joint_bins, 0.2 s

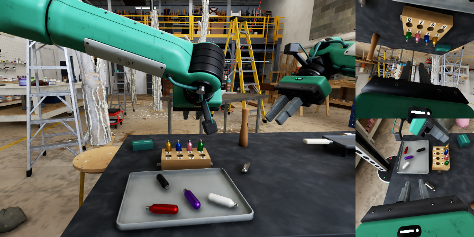R joints 65 64 -53 73 -59 104 -91, 580 -455 170, -18 69 -70, 97 26 1, 23. L joints 100 -20 -109 69 -129 76 -79, 661 -257 162, 81 0 -58, 0 100 1, 23. Torso joints 622. Camera 129 -193 274, 97 -5 -22, -5 -100 0

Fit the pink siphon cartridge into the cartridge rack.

done
